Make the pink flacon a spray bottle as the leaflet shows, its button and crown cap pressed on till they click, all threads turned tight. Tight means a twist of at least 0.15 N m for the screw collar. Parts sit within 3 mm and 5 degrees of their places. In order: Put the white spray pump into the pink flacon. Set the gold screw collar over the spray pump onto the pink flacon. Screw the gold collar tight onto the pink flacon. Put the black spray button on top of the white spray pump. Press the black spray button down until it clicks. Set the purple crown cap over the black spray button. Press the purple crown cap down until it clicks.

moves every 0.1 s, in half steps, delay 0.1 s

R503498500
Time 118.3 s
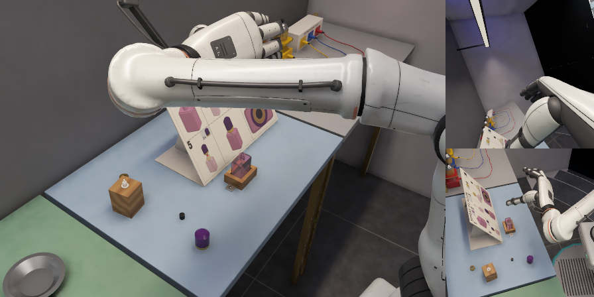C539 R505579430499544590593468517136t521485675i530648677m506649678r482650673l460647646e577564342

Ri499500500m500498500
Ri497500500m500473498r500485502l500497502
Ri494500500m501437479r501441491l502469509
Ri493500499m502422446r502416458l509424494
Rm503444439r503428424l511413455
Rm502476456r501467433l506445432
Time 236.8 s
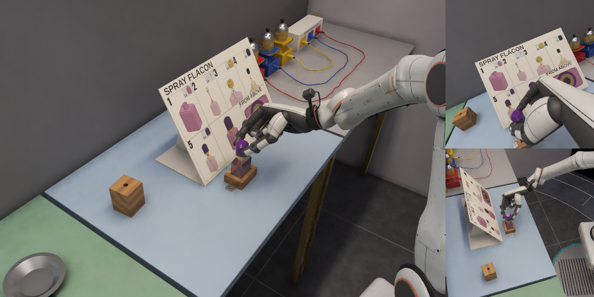C539 R519669462428561467462505592016t522539676i522588678m509564589r486561579l469560572e592569372

R503500500
R504498498
R504500498
hold
R502498497
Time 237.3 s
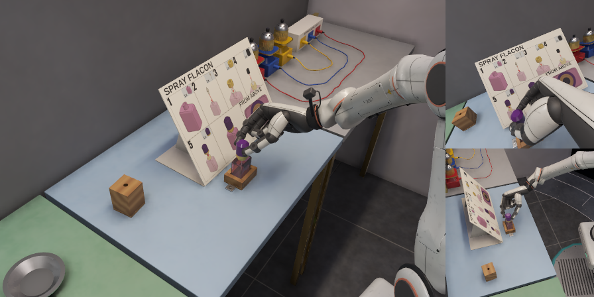C539 R519669462428561467462505592016t522539676i522588678m509564589r486561579l469560572e592569372

R502500497
R502502497
R501504496
R500504497
R501504498
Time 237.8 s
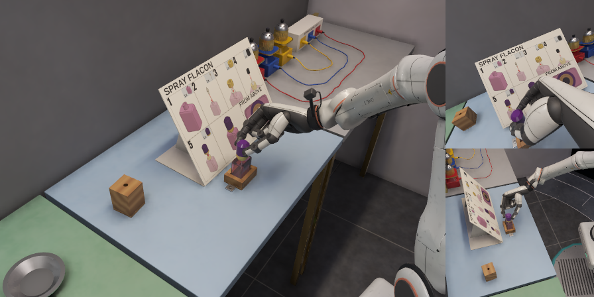C539 R520669462428561467462505592016t522539676i522589678m509564589r486561579l469560572e592569372

hold
R502500494
R500500497
R500504497
hold
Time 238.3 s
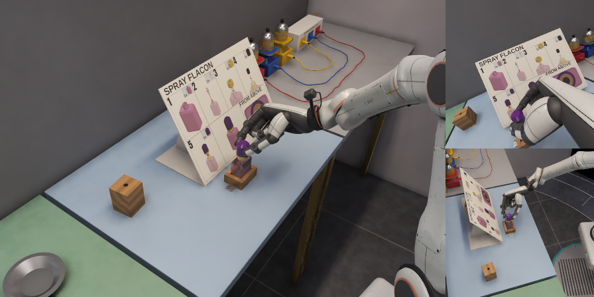C539 R520669462428561467462505592016t521539676i522589678m509564589r486561579l469560572e592569372

R501506498
hold
R501504496
R499502494
R498502496
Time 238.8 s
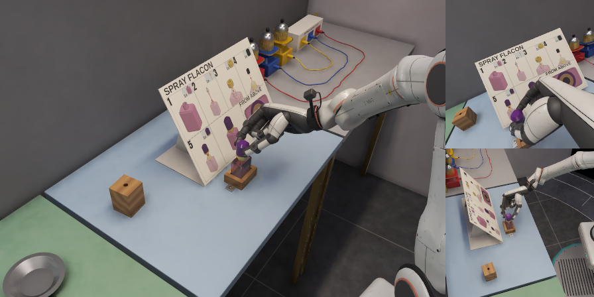C539 R519669462428561467462505592016t522539676i522589678m509564589r486561579l469560572e592569372

R500504497
R500506497
hold
R500506497
R499504494
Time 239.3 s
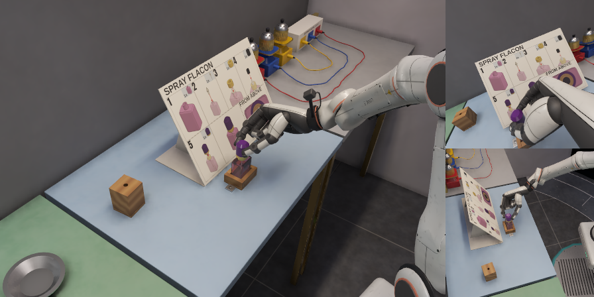C539 R519669462428561467462505592016t522539676i522588678m509564589r486561579l469560572e592569372

R497502495
R497504498
hold
R500506497
Rt500515496
hold
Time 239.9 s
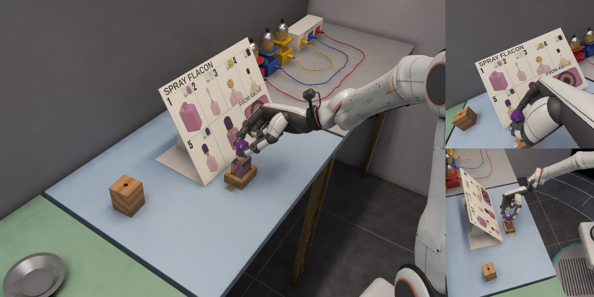C539 R519669462428561467462505592016t522539676i522588678m509564589r486561579l469560572e592569372

R495502496
hold
hold
R497500498
R496500499
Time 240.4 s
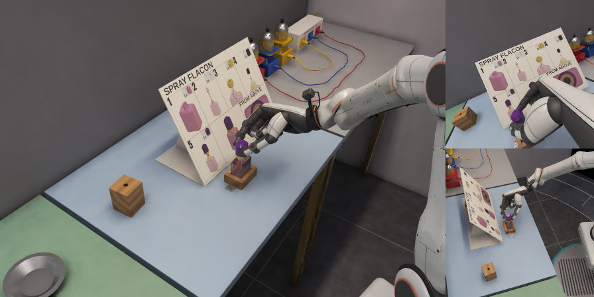C539 R519669462428561467462505592016t522539676i522588678m509564589r486561579l469560572e592569372

hold
R500500500
R502500501
R500502500
R500504497
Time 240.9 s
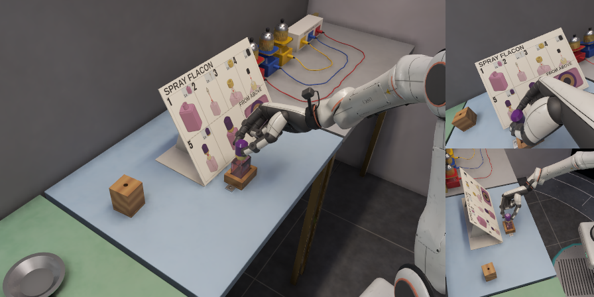C539 R519669462428561467462505592016t521539676i522588678m509564589r486561579l469560572e592569373

R501504498
R503504500
hold
R502500501
R503500500
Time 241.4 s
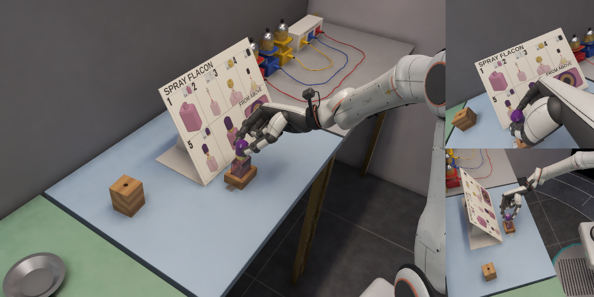C539 R519669462428561467462505592016t522539676i522588678m509564589r486561579l469560572e592569373

R504500501
R504498501
hold
R501498498
R502498497t499516496
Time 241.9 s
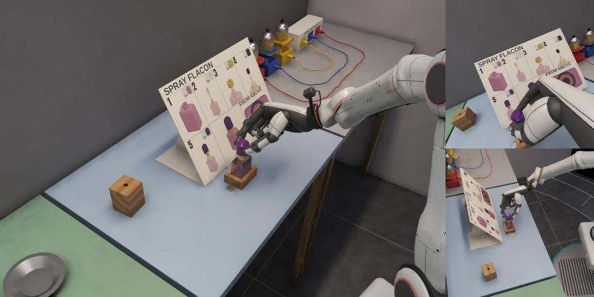C539 R519669462428561467462505592016t522539676i522588678m509564589r486561579l469560572e592569373

R502500497
R502502497
R501504498
hold
R501504498
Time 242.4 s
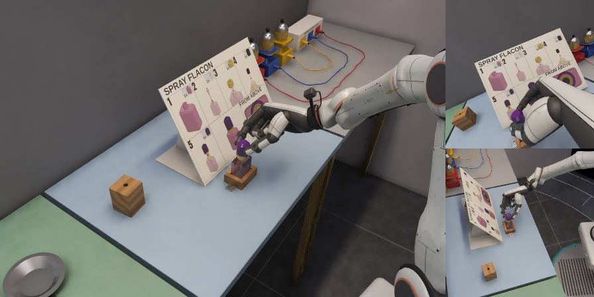C539 R520669462428561467462505592016t521539676i522588678m509564589r486561579l469560572e592569373

hold
R502500497
R504500495
hold
R501498496
R501500496
R501500496
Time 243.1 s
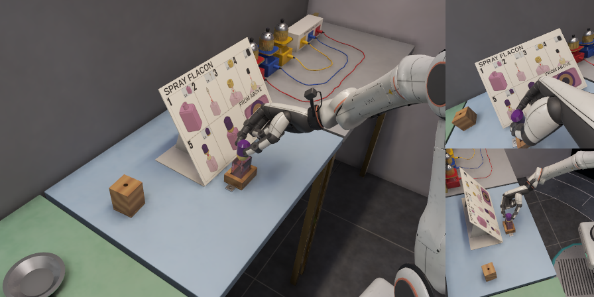C539 R520669462428561467462505592016t520539676i522589678m509564589r486561579l469560572e592569372

R499498494t502516496
hold
R500502497
R501504498
hold
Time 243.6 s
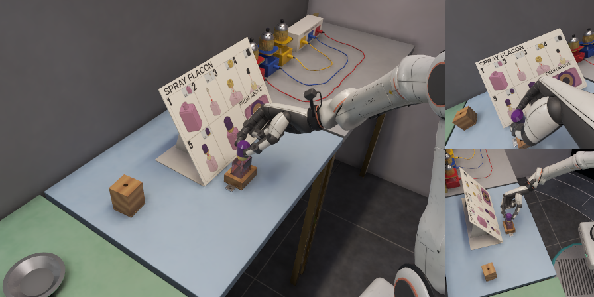C539 R520669461428561467462505592016t520539676i522589678m509564589r486561579l469560572e592569372

hold
hold
R498500496
R497500495
hold
R498498496
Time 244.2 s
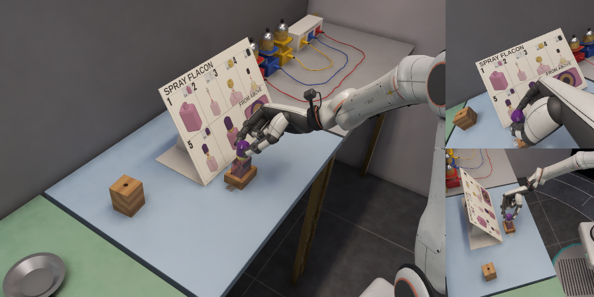C539 R519669461428561467462505592016t520539676i522589678m509564589r486561579l469560572e592569372

R498500496
R498502496
R500504497t503516496
hold
R500504497
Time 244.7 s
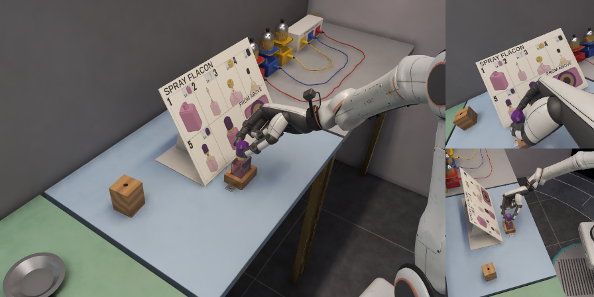C539 R519669461428561467462505592016t520540676i522589678m509564589r486561579l469560572e592569372

hold
R498500496
R497502495
R497500498
R496498499
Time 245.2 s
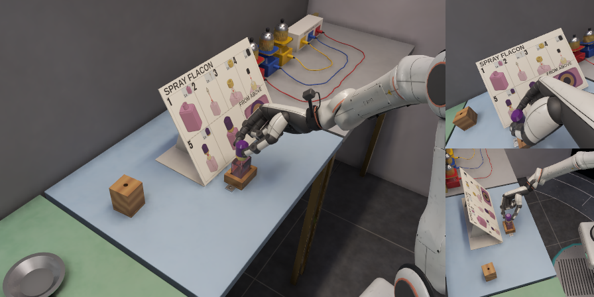C539 R519669461428561467462505592016t521540676i522589678m509564589r486561579l469560572e592569372

R496500499
R498500499
R499498502
R499500502
R500504500
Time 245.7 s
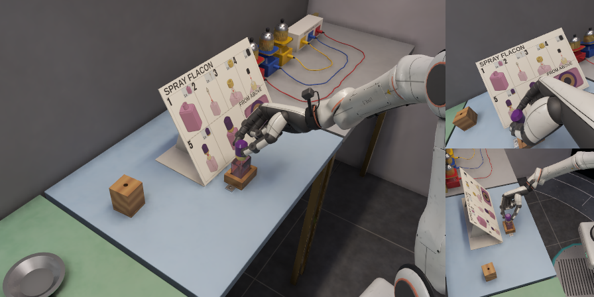C539 R518669461428561467462505592016t521539676i522589678m509564589r486561579l469560572e592569372

hold
R501504496
hold
R498502499
R499500502
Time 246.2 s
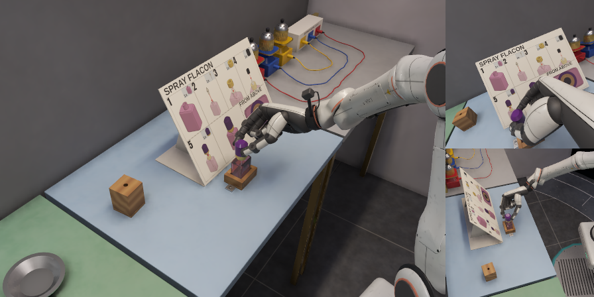C539 R518669462428561467462505592016t522539676i522589678m509564589r486561579l469560572e592569372

hold
R501500498
R503498500
R501500498
R500504500
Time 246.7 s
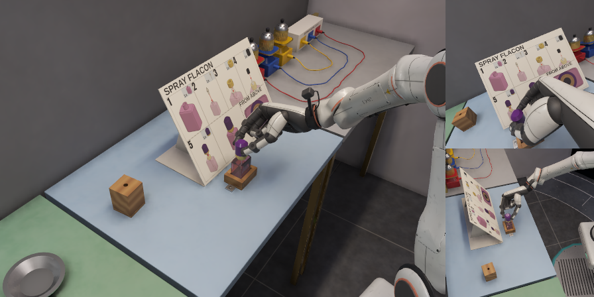C539 R519669462428561467462505592016t522539676i522589678m509564589r486561579l469560572e592569372

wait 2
R501504498
R501506498
hold
R500506497
Rt499516496i502487496
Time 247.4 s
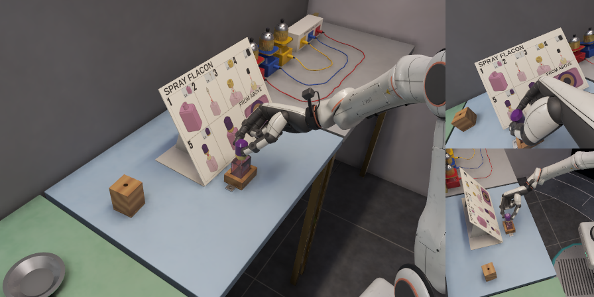C539 R519669462428561467462505592016t523539676i522588678m509564589r486561579l469560572e592569373

hold
R501506498500500497500
hold
R500506497498500499500
R498504499
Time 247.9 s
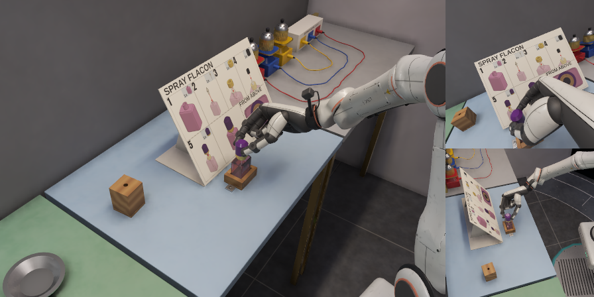C539 R519669462428561467462505592016t523539676i522588678m509564589r486561579l469560572e592569373

R502502501
R503502500
R504500498
hold
R504500501
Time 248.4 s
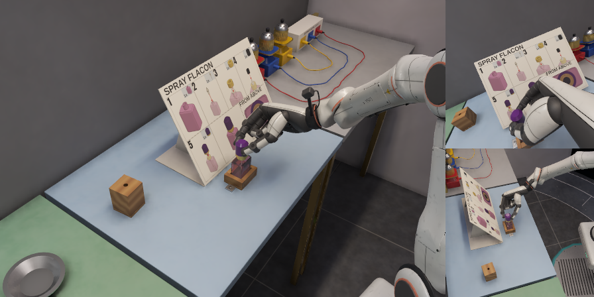C539 R519669462428561467462506592016t522539676i522588678m509564589r486561579l469560572e592569373

R506498502
R506498499
hold
hold
hold
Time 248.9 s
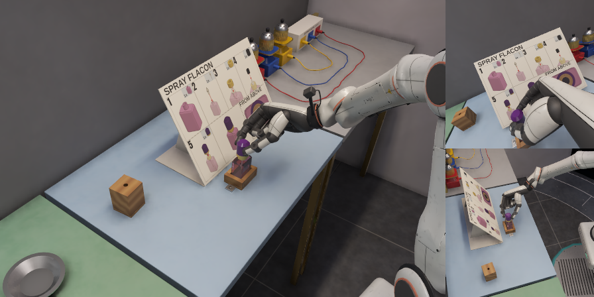C539 R520669462428561467462506592016t522539676i522589678m509564589r486561579l469560572e592569373

R501504498t500523494i503479494m500500501
R501510498t501529491i504474491
R502514497
R502516497t501530491
R502520497m500500499
R502522497
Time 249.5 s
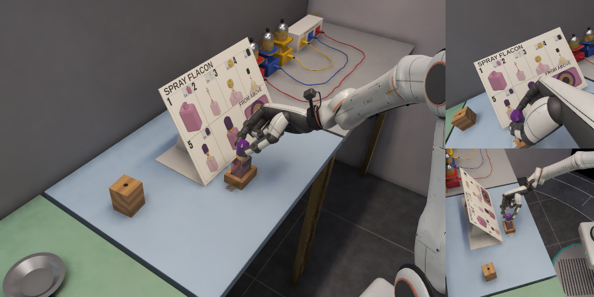C539 R520669462428561467462505592015t523539676i522588678m510564590r486561579l469560572e592569373

R501522496t500529491i504473490
R501518496
R501510496
R502500497
R501500496
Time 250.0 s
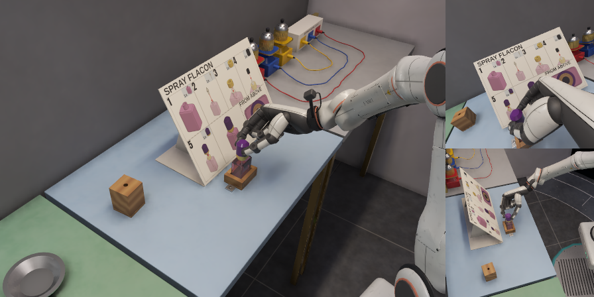C539 R520670462428561467462505592015t525539676i522587677m510564589r486561579l469560572e592570374

hold
R501502498
hold
Rt500522494i503480493
Rt500508498i501493498
R501502498t500499500i500501500
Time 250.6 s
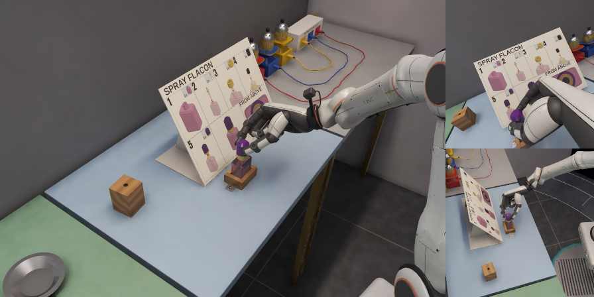C539 R520669462428561467462505592015t524539676i522587677m510564589r486561579l469560572e592569373

Rt500499500i500501500
Rt500499500i500502500
R501500498t500499500i500502500
R501496498t499495500i500507500m500499503r500499502l500499502
R501482498t498494499i500508500l500500504
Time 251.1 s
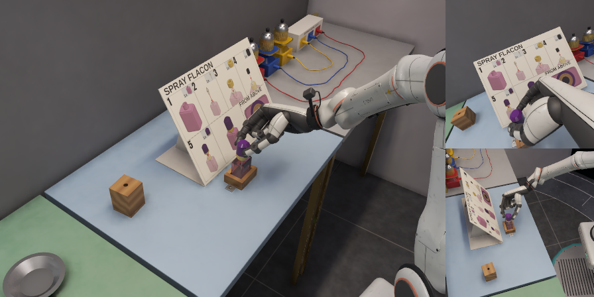C539 R520670462428561467462506592020t525536677i522591678m510564589r486561579l469560572e592569373

R501468498t497496500m500499509r500497508l500498505
R501462498t498501500m499501510r500498505l501497508
R502466497i500502500m499500509r500496506
R502480497i499501500m500500503r500497505l501500504
Rm500500503r500498504l501500502
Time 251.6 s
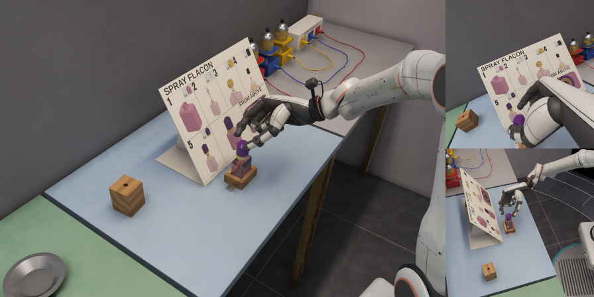C539 R520662462428561467462506592027t522533677i522599678m509563601r486556588l469556581e592568369

R501498498500500500500m500500503r500500503l501500502
Rr500501502
Rt499503500i500499500m500500503r500502503l500499502
Rt499505500i500497500
Rm500500502
Rt500504500i500496500
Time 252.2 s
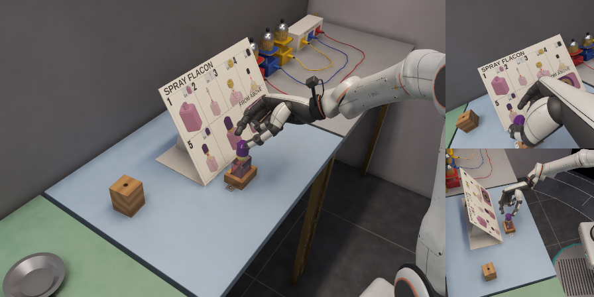C539 R520662462428562467462506592023t521536677i521599678m509562605r486557593l469555585e593567368

Rt500504500i500496500
Rt500504500
Rt500504500i500496500
Rt500504500i500496500
Rt500504500i500496500
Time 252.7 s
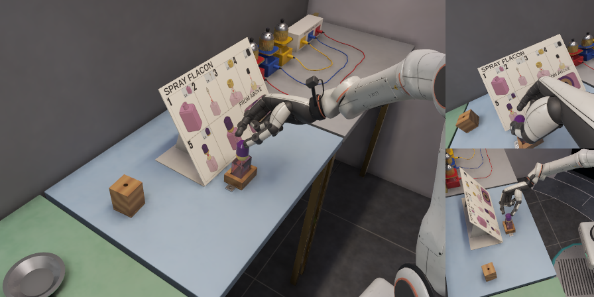C539 R520662462428562467462506592015t521542677i522594678m509562605r486557594l469555585e593567368

Rt500504500i500496500
Rt500504500i500496500
Rt500504500i500496500
Rt500504500i500496500
Rt499504500i500496500
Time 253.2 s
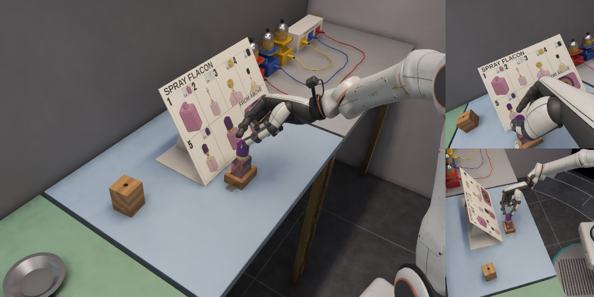C539 R520662462428562467462506592006t522548677i522588678m509562605r486557594l469555585e593567368

Rt499504500i500495500
Rt500504500i501495500
Rt500504500i500495500
Rt500504500i500495500
Rt500504500i500495500
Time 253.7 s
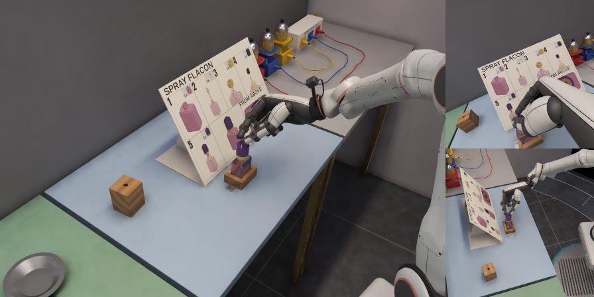C539 R520662462428562467462506592000t521554677i523581678m509562606r486557594l469555585e593567368

Rt500504500i501495500
R501500498t500501500i500497500
R500506497t500505498i501496498m500500499r500500499l501500499
R500514497t501511496i502490496m500499495r500500496l501501496
R500518497t501517493i503485493
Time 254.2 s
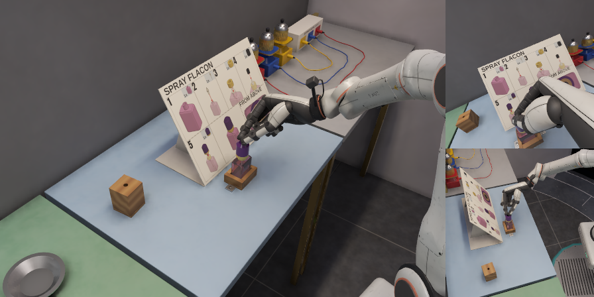C539 R520662462428561467462506592000t522556677i523576678m509562605r486557594l469555585e593567368

R501524496t501519493i503483493m500500495r500500496l501501496
R501528496m500500495r500500496l501501496
R502534494r500500496
R502536494m500500496r500501496l500501497
R502540491m500500496r500501496l500501497
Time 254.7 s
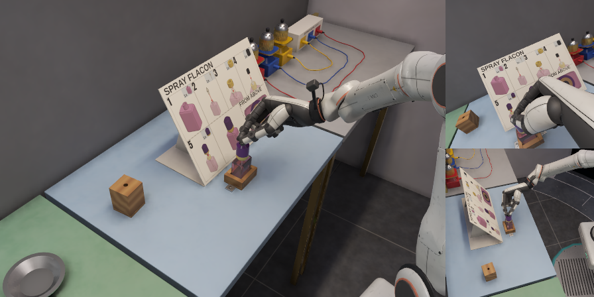C539 R520663462427560467462505593000t527557677i526574677m509562597r486557587l470557578e592568370

Rm500500496r499501496l500501497
Rm500500496r499501496l500501497
R501530493m500501496l500501497
R501522493
R499512494m500502498r500502498
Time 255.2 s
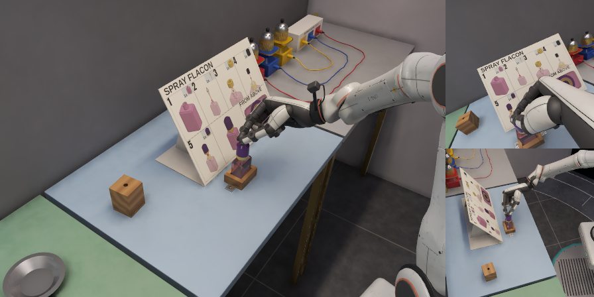C539 R520663462426559468463504593000t527557677i526574677m509562591r486558581l469559574e592568370

R501504496
R501496496
R502490497r499502499
R501490498
Rt498514495i501488496
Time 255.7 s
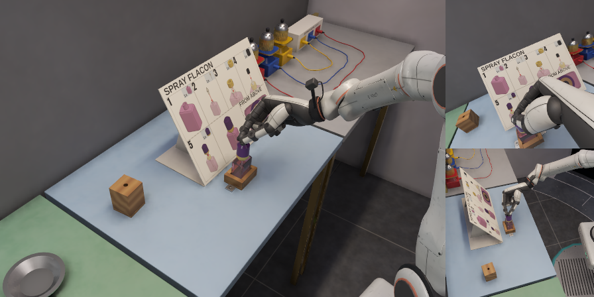C539 R520663462428561467462506592000t525558676i525574677m509564589r486560580l469559572e593568368

Rt499516494i502486495
Rt499517494i502485494
R503496500t499516494
R512480504t499505497i500496497m500500503r500499502l501499502
R524462509t498485500i498516500m500499506r500498505l501499505
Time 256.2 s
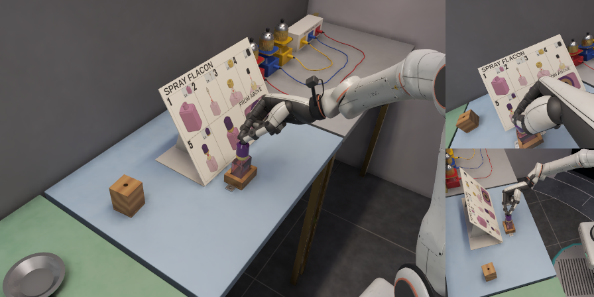C539 R520661462428561467462506592000t524559676i524574677m509564589r485561579l469559572e593567368

R534448515t497472501i497526501m500496511r501495510l501497510
R543444519t497470502i497529502m500498512r500497511l501498506
R554442525t499481501l500499503
R560442527m499502505r500501504l500500502
R564442528r500501502
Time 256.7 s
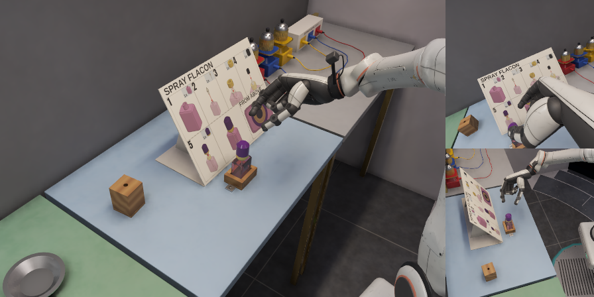C539 R532647467428562467463506593033t521529677i521605678m509561604r486557592l469556581e595566365

R563444527l501500502
R551454523m500500501r500500501l501500502
R534468515
R518484507l500499501
Rl500499501
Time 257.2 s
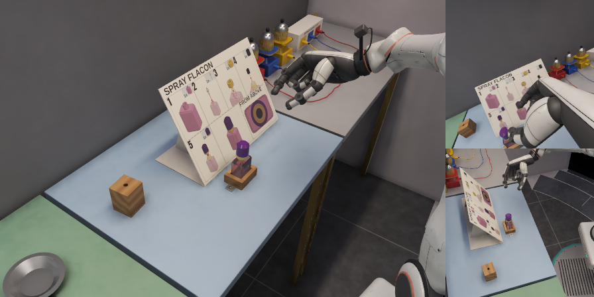C539 R545635473429562467463506593035t521527677i521606678m509562605r486557594l470556584e599567366

hold
hold
hold
hold
hold
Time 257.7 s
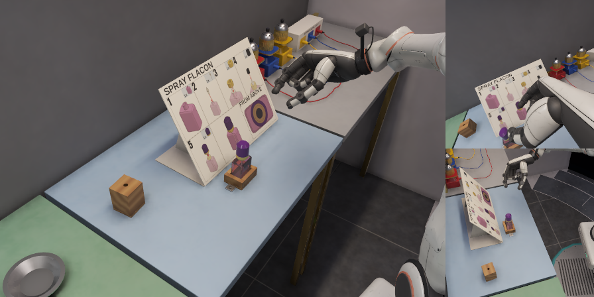C539 R545635473429562467462506592035t521527677i521606678m509562605r486557594l469555585e599567367

hold
hold
hold
hold
hold
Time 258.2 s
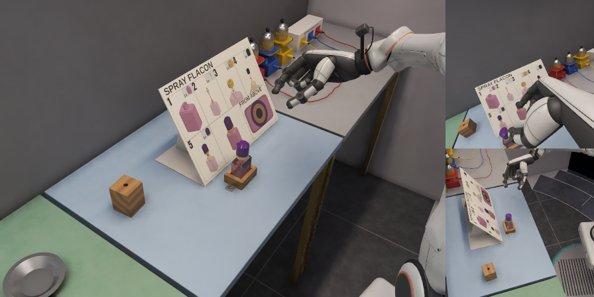C539 R545635473429562467462506592035t521527677i521606678m509562605r486557594l469555585e599567367

done
